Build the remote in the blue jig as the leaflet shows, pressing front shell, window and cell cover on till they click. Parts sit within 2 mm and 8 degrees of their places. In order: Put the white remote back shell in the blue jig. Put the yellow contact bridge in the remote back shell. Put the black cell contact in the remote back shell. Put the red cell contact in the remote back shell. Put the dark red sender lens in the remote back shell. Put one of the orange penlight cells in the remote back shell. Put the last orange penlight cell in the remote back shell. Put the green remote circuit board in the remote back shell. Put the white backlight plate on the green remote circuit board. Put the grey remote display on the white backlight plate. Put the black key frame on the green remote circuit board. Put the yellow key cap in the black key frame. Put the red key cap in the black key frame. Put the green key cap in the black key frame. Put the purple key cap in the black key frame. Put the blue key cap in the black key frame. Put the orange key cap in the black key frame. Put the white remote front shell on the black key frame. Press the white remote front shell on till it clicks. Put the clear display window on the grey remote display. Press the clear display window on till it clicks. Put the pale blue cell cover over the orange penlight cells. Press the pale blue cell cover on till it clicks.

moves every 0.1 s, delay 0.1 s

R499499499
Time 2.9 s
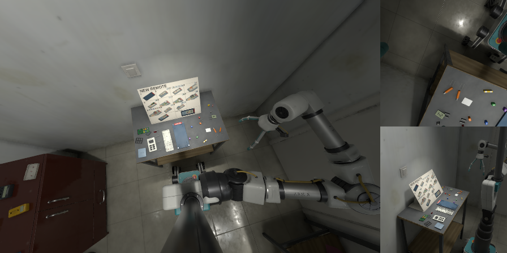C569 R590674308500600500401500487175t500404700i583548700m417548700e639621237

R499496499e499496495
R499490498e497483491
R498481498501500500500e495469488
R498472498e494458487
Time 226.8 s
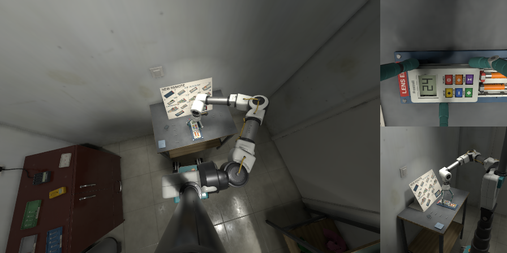C569 R512759356499600500471500404083t500451700i544524699m461523700e592652338

R499489499m499501500
R499482499t500501500i499500500m497502500
R499477499t500501500m497502500
R499481499m497501500
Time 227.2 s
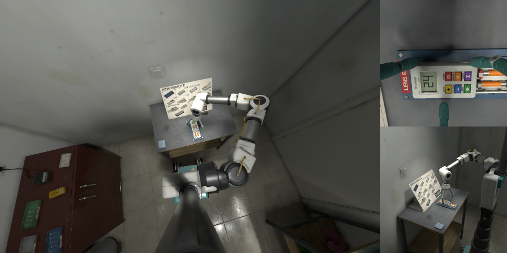C569 R512756356499600500471500404087t500450700i545525699m459524700e593651338

R499488498
hold
hold
hold
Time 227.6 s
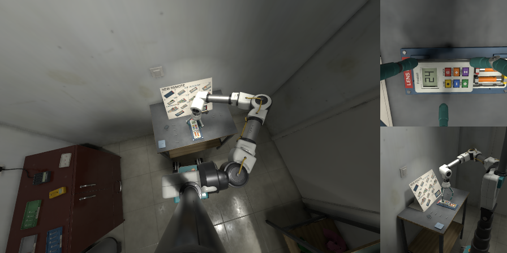C569 R512752356499600500471500404088t500450700i544525699m457525700e594649337

hold
R491499497t500495500i504503500m495503500
R482499495500499500500
R475501493m497502500e479500510
R473504492500498499500
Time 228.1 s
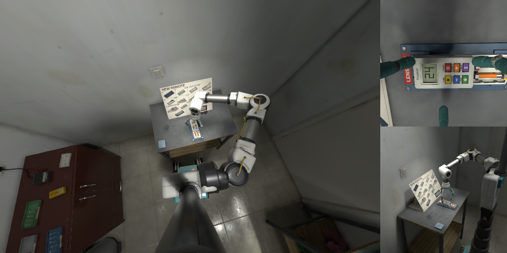C569 R509752355499600500472500404097t500445700i548527699m452527700e592649338

R480508494
R488510496
R495511498
R499510499
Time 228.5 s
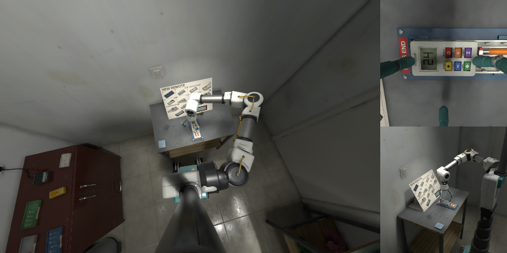C569 R503755354500600500473500404097t500445700i548528699m452527700e585650342

R499510499
R499509499
R499510499
R499513499i499500501
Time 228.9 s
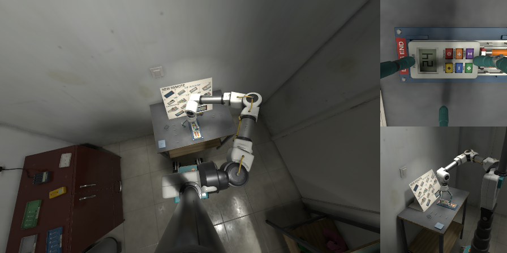C569 R503757354501600500473500404098t500445699i549528699m452527700e584651342

R499514499
R500515499
R500515499i498500502
Rt500499501
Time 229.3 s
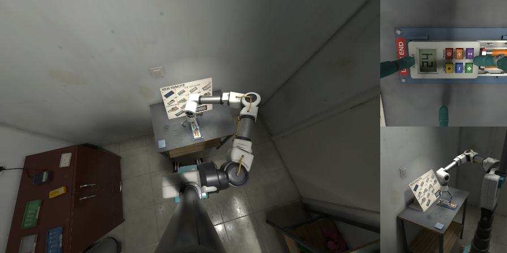C569 R503758355502600501473501404098t500445699i549527698m452527700e583652344

Ri498500503
R500513499i497500503
R500509499
R500505499i497501503
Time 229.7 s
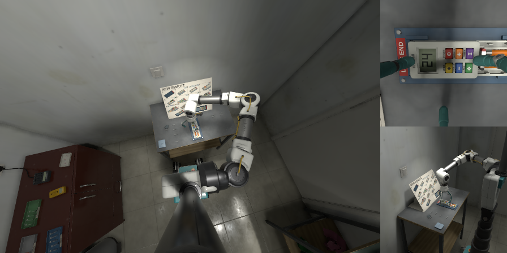C569 R503758355503600501473501404098t500445699i549527698m452527700e582652344

R500499499
R500492498
R500488498i497501502
R500485498i497501501
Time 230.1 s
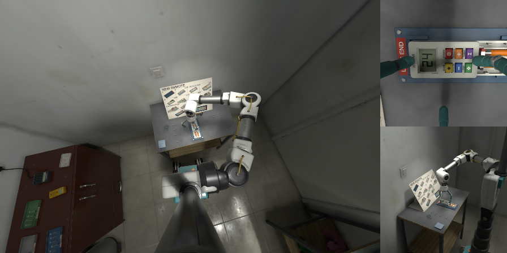C569 R503756354502600500473500404097t500444700i547528701m452527700e583651342

R499486498i501500499
Rt500501500i502499498
hold
Ri501500499
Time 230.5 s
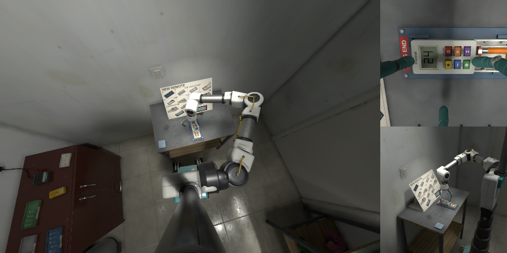C569 R503753354500600500473500404097t500445700i547527700m452527700e585650341

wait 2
R496499499500494500500t500505500i495497500m505497500
R491499498500486500500t500511500i490494500m510494500
R481499497500473500500t500511499i490494498m510494498e484500506
R473499496500460500500t500512486i490494486m510494485e478500508
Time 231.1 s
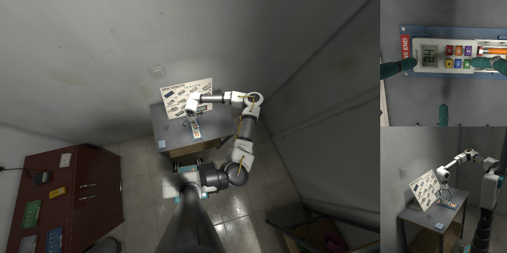C569 R502753354500600500478500402085t500451700i543525700m458524700e585650342

R466499496500449500500t500512474i490494474m510494474e471501510
R462499495501443500500t500512472i490495473m509495473e469503510
R461499495501441500500t500508498i490494497m510495497e465503510
R460498495500440500500t500500497i501500497m500500497e465503509
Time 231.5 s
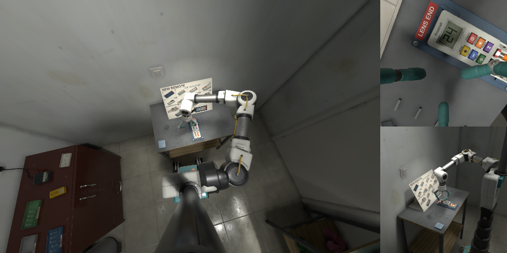C569 R493753353500600500527500404049t500469674i527515674m473515674e576650345

R460498496500440500500t500503497i497498497m503498497e467503507
R460498495500439501500t500516486i483490485m517490485e466504506
R460499495500439501500t500499496i502502496m497501496
R461500495500439500500t500498499i503502500m497502500
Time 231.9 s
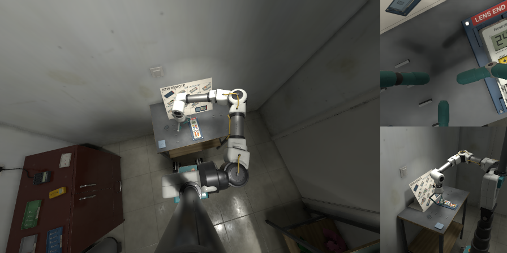C569 R481753352500600500581500441030t500477669i518510668m482510668e564651347

R461499495500439500500t500491502i510506503m490506503
R460498495500439500500t500497500i504502500
R460498495500439501500
R461499495500440501500
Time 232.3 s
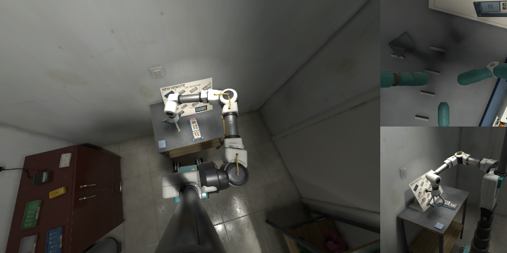C569 R469753350500600500600500505043t500472668i524514668m476514668e553652349

R463499495501443501500
R466499495501447500500
R471499496501455500500
R476499497500463500500e478501498
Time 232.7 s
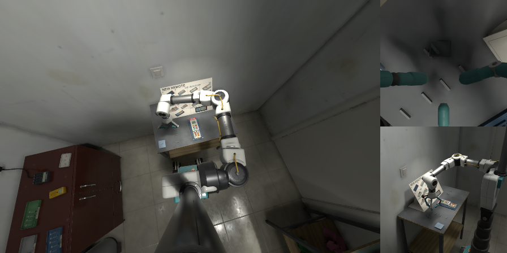C569 R457752349500600500577500563044t500471667i525514667m476514668e542655348

R482499497500473500500
R488499498500482500500
R493499498500490500500
R497499499
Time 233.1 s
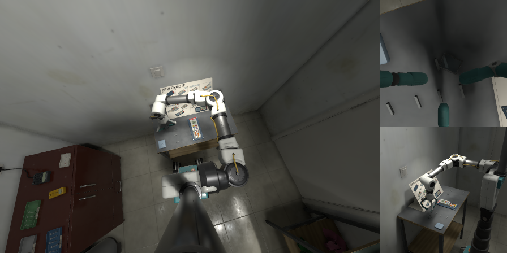C569 R451752349500600500551500586044t500471667i525514667m476514668e536654348

hold
hold
hold
R498509500496500499500
R496520501492500498500
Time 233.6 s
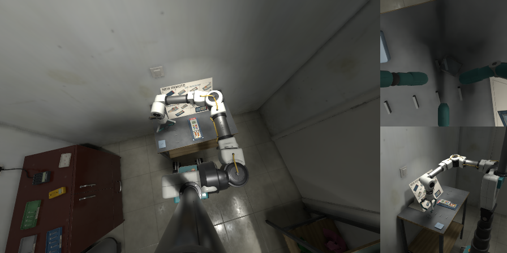C569 R450752349500600500547500588044t500471667i525514667m476514668e535654348

R493534502487499497500
R492541502484499496500
R493539501486499497500
R495532500490500498500
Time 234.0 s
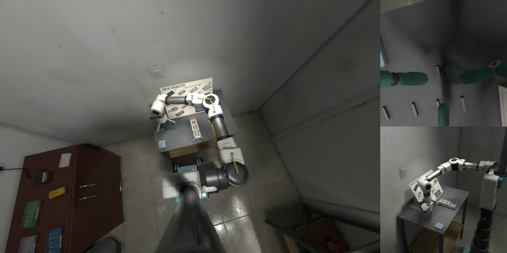C569 R449761349503599488547509588044t500471667i525514667m476514668e531663347

R497522500
R499514499
R499507500499500500500
hold
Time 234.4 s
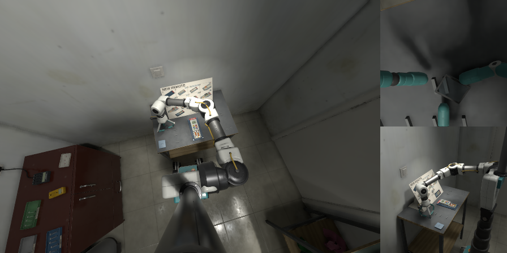C569 R448769348505598479547516587044t500471667i525514667m476514668e527671344

R499501499
hold
hold
hold
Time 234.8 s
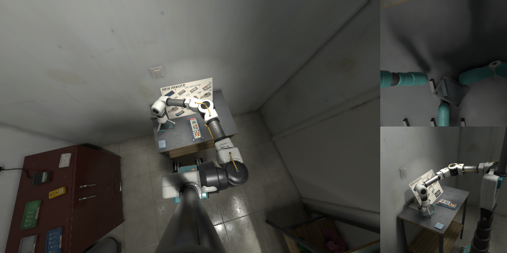C569 R448770348505597478547517587044t500471667i525514667m476514668e527672344

R500499499t500505500i496498500m505497500
R500499500
Rt500505500i496498500m505497500
Rt500505500i496498500m504498500
Rt500501500i499500500m501500499
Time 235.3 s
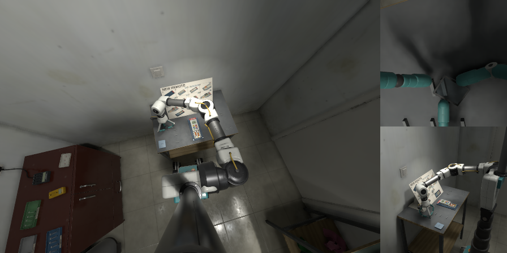C569 R448770349505598478547517587034t500477667i521512667m480511668e527672344

Rt500501499i497498499m504498498
Rt500501499i496498498
hold
Rt500501499m504499498
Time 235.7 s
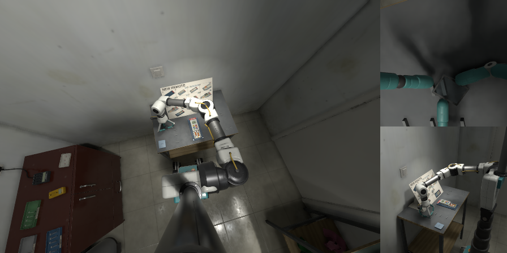C569 R448770349505598478547517587031t500479666i521511668m481510668e527672344

hold
R500493499
R500485499
R501476499501501500500
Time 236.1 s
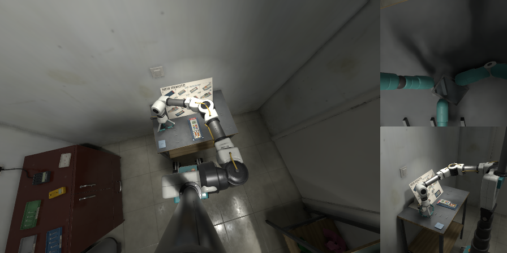C569 R448770349505598478547517587031t500480666i521511667m481509667e527672344

R505470500501502499500
R524472503503509498500
R546478507505518497500
R567486511508526497500
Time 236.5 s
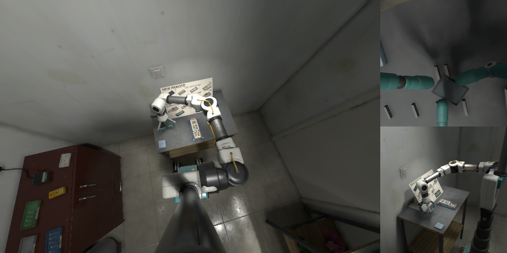C569 R455761350505598481554513583031t500480666i521511667m481509667e536665347

R579492512509530498500
R583496513509532498500e584480499
R584498513509533498500e583481493
R581498512509532499500e578482488
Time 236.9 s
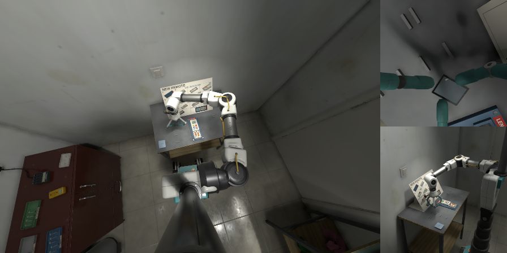C569 R476759355502599489577506564031t500480666i521511667m481509667e555660348

R577499511508531499500e572487484
R566501509507527500500e563491482
R553504508505522500500e551494483
R534508505504514500500e532501488
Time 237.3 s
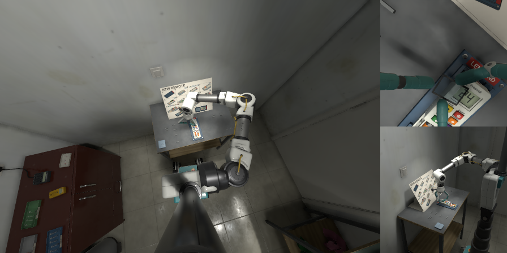C569 R499760359500600498593501536031t500480666i521511667m481509667e578655344

R518511502e515504494
R507509500
hold
hold
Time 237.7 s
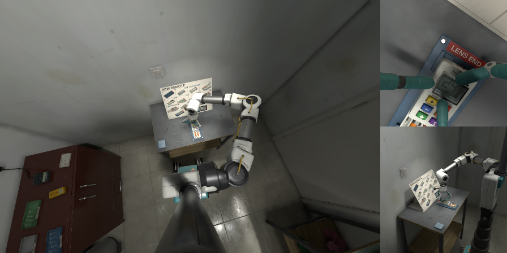C569 R506763360500600500596500527031t500480666i521511667m481509667e586655341

hold
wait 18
R498499498
R497500498501500500500
R497502498
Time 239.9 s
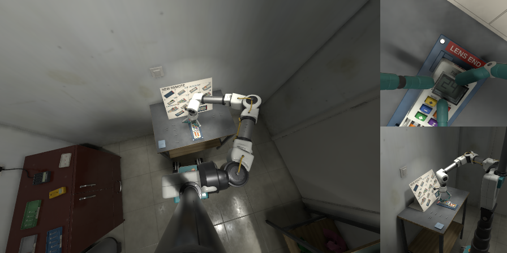C569 R506763360500600500596500527031t500480666i521511667m481509667e586655341

R497503498
hold
hold
hold
